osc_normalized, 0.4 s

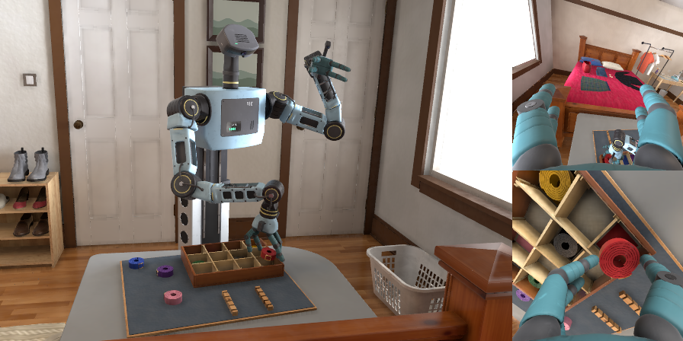R 397 -146 98, -17 -7 -98, 92 34 -18, 54, tips 19 -6 130, 19 65 129, -19 92 115, -19 -28 131. L 407 158 711, 79 -59 -13, -56 -80 21, 112, tips 19 66 131, 19 -66 131, -19 -66 131, -19 66 131. Base. Camera 1416 -1171 739, -69 68 -24, 69 72 4

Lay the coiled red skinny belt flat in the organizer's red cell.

[-0.001, 0.001, -0.161, 0.000, 0.000, 0.000, 0.29, 0.000, 0.000, 0.000, 0.000, 0.000, 0.000, 0.000, 0.000, 0.000, 0.000, 0.000, 0.000, 0.000, 0.000, 0.000, 0.000, 0.000, 0.000, -1.00, 0.000, 0.000, 0.000, 0.000, 0.000, 0.000, 0.000, 0.000, 0.000, 0.000, 0.000, 0.000, 0.000, 0.000, 0.000]
